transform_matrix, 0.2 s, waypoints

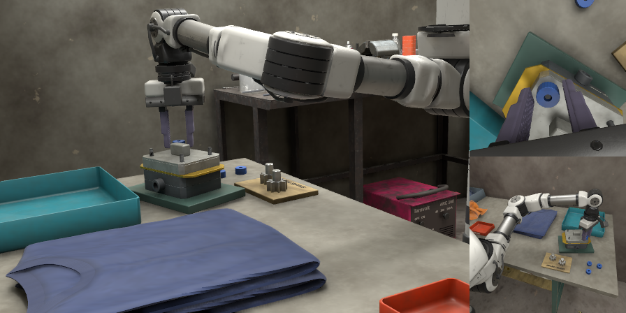R 743 -135 100, 0 -1 -100, -99 10 -1, 34. Base. Camera 696 1056 328, -5 -97 -22, -100 6 -6
matrix: -0.100 -0.995 0.005 0.743 -0.995 0.100 -0.008 -0.135 0.008 -0.006 -1.000 0.100; gripper: 0.034
base: 0.000 0.000 0.000

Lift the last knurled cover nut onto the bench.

matrix: -0.548 -0.836 0.009 0.743 -0.836 0.548 -0.007 -0.135 0.001 -0.011 -1.000 0.100
